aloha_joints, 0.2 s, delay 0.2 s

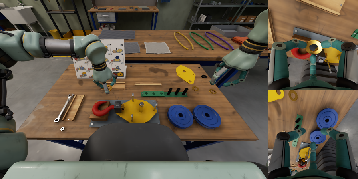R joints 119 70 -101 107 -122 129 2, 414 -408 1056, 0 0 -100, -98 18 0, 50, tips 0 -33 147, 28 17 146, -28 16 147. L joints 108 37 -106 114 -108 96 1, 447 157 960, 1 1 -100, 72 -69 0, 42, tips 0 31 133, 24 -14 133, -25 -14 133. Torso joints 330. Base. Head 0 50. Camera 103 -1 1360, 64 0 -77, 0 -100 0
[1.886, 0.642, -1.853, 1.989, -1.890, 1.667, 0.026, 0.30, 0.000, 0.031, 0.133, 0.024, -0.014, 0.133, -0.025, -0.014, 0.133, 2.075, 1.214, -1.754, 1.861, -2.132, 2.252, 0.029, 0.35, 0.000, -0.033, 0.147, 0.028, 0.017, 0.146, -0.028, 0.016, 0.147, 0.330, 0.000, 0.000, 0.000, 0.002, 0.871]

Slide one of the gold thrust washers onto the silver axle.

[1.866, 0.375, -1.763, 2.042, -1.856, 1.650, 0.061, 0.20, 0.000, 0.016, 0.125, 0.005, -0.002, 0.120, -0.006, -0.002, 0.120, 2.075, 1.215, -1.754, 1.861, -2.132, 2.252, 0.029, 0.35, 0.000, -0.033, 0.147, 0.028, 0.017, 0.147, -0.029, 0.016, 0.147, 0.330, 0.000, 0.000, 0.000, 0.001, 0.871]
